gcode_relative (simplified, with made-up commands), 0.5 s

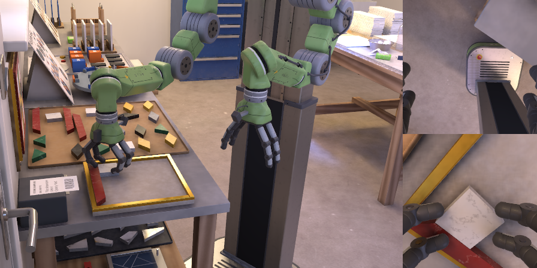R 532 -142 30, 0 -1 -100, -25 97 -1, 49, tips 19 -33 133, 18 33 131, -18 32 132, -18 -31 131. L 330 206 137, 0 0 -100, 0 -100 0, 126, tips 18 74 147, 18 -74 147, -18 -74 147, -18 74 147. Base. Camera 1304 841 682, -71 -59 -40, -65 76 5

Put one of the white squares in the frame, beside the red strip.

T1 G91 G1 X-1.0 Y-2.6 Z9.9 A0.3 B0.2 C0.5 S50.7
T1 M100 (ring) 0.0 -1.4 -0.3
